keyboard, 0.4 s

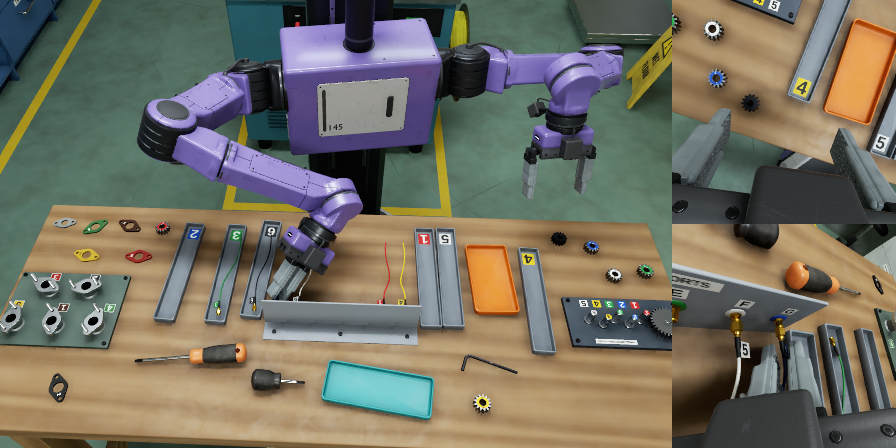R -112 911 565, -55 55 -63, -72 -69 3, 12. L 419 796 729, 4 93 -37, -99 0 -12, 94. Base. Camera 950, 0 78 63, 100 0 0

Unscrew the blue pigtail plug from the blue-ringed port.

R> d1 w3 x12
